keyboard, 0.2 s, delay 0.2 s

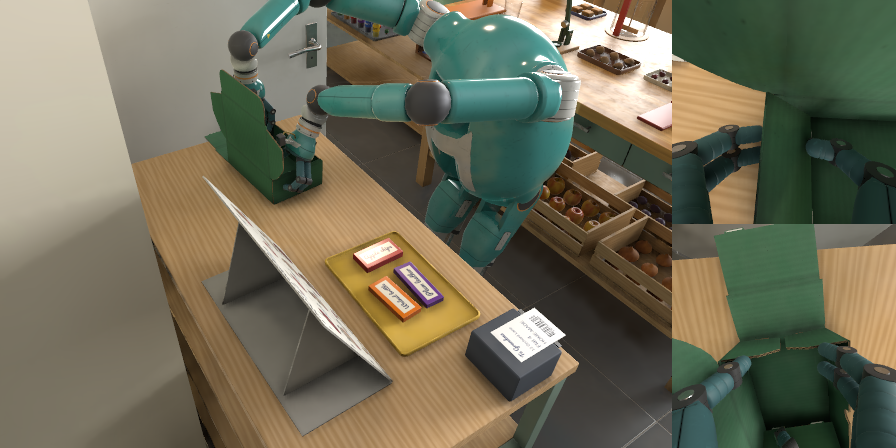R -213 802 1317, 1 100 2, 86 -2 52, 73, tips 0 -45 145, 12 45 146, -12 45 147. L -119 851 1130, -41 85 -32, -61 0 79, 39, tips 0 30 129, 12 -26 130, -12 -26 130. Base. Camera 888, 1 65 76, 100 -2 0

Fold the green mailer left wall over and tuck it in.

L> d1 f2 s1 x8 thumb 0 -2 0 middle 0 1 0
